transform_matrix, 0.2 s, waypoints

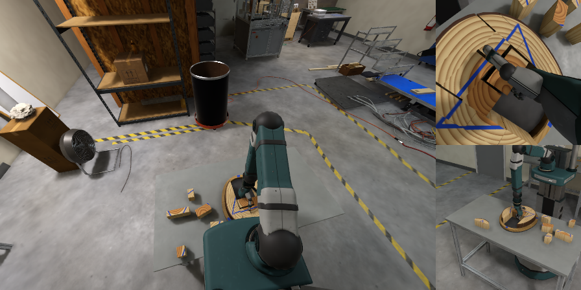R 365 -87 45, 3 -60 -80, -4 80 -60, 0, tips 109 55 58, 22 52 77, 5 52 79. Base. Camera 17 163 976, 65 -8 -76, -12 -99 0
matrix: -0.999 -0.041 0.033 0.365 -0.053 0.797 -0.601 -0.087 -0.001 -0.602 -0.798 0.045; gripper: 0.000; thumb: 0.109 0.055 0.058; index: 0.022 0.052 0.077; middle: 0.005 0.052 0.079
base: 0.000 0.000 0.000

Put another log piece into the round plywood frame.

matrix: -0.999 -0.042 0.029 0.355 -0.051 0.798 -0.601 -0.089 0.002 -0.602 -0.799 0.046; thumb: 0.109 0.056 0.058; index: 0.022 0.053 0.077; middle: 0.005 0.053 0.080
